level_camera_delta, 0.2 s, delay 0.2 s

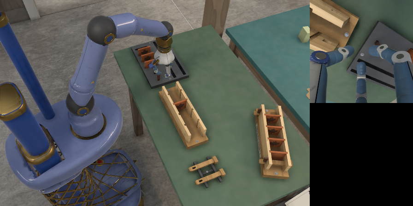R 31 1040 945, 1 100 -2, -36 3 93, 30, tips 0 -23 147, 20 11 146, -20 12 146. Base. Camera 1153, -1 81 59, 100 1 0

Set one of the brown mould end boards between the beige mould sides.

R450506605502500501500i499500500m500500500 B500500500
